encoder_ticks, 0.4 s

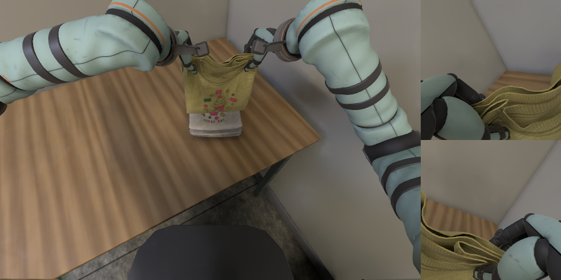R joints 56 36 -23 122 78 -117 100, 508 -86 272, 15 32 -94, 98 5 17, 3, tips 12 31 104, 20 46 105, 3 47 105. L joints 79 48 -54 122 76 -103 124, 502 39 271, 18 -30 -94, -98 -5 -17, 2, tips 13 -29 105, 18 -43 106, 2 -45 104. Torso joints 248. Base. Head 0 52. Camera 130 0 558, 52 0 -86, 0 -100 0
2684,2455,1789,3439,2933,712,3182,3,12,31,104,20,46,105,3,47,105,2945,2599,1437,3435,2917,872,3458,2,13,-29,105,18,-43,106,2,-45,104,248,0,0,2048,2048,2639

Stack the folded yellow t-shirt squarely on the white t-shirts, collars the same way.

2682,2462,1781,3449,2959,692,3216,0,17,58,91,17,30,97,4,38,101,2941,2604,1436,3444,2939,872,3462,0,16,-59,91,15,-23,96,4,-37,100,248,0,0,2048,2047,2639
